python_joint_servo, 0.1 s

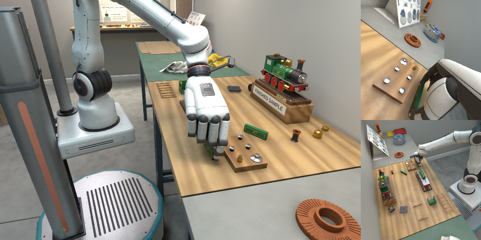R joints 53 2 117 -55 51 63, 312 -477 878, -1 1 -100, -22 -97 -1, 51, tips 21 16 176, 21 115 178, 9 62 105, -14 57 94, -30 56 85. Torso joints 362. Base. Camera -11 -928 1260, 39 78 -48, 90 -44 1
arm.servo_j([0.919, 0.041, 2.034, -0.965, 0.897, 1.099])
arm.gripper.move(0.051)
arm.move_thumb(0.021, 0.016, 0.176)
arm.move_index(0.021, 0.115, 0.178)
arm.move_middle(0.009, 0.062, 0.105)
arm.move_ring(-0.014, 0.057, 0.094)
arm.move_little(-0.030, 0.056, 0.085)
torso.move(0.362)
base.move(0.000, 0.000, 0.000)

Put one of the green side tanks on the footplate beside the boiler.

arm.gripper.move(0.034)
arm.move_thumb(0.022, 0.036, 0.174)
arm.move_index(0.023, 0.095, 0.176)
arm.move_middle(0.009, 0.062, 0.100)
arm.move_ring(-0.014, 0.057, 0.090)
arm.move_little(-0.029, 0.056, 0.081)
